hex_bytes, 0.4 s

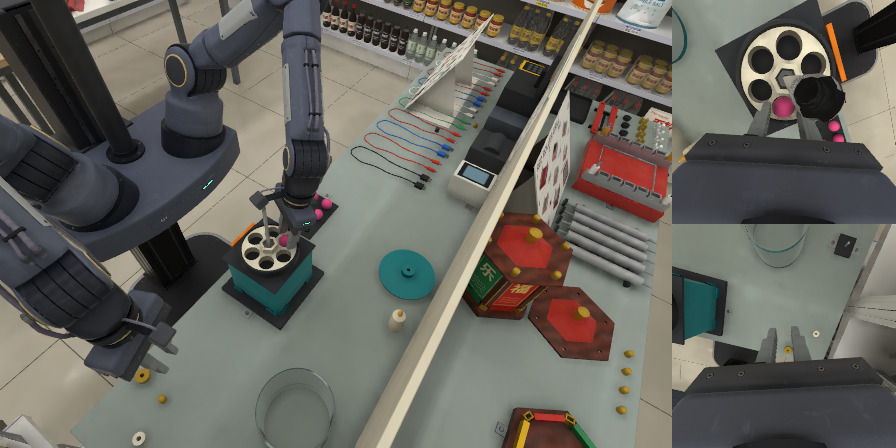R -235 612 179, 20 98 -5, -23 0 -97, 20. L -66 681 473, -19 98 -10, -46 0 89, 37. Base. Camera 865, 5 80 60, 100 -7 0

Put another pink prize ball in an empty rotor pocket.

7C867270C8108007D899C7B982958C8547FF65BA98800800800
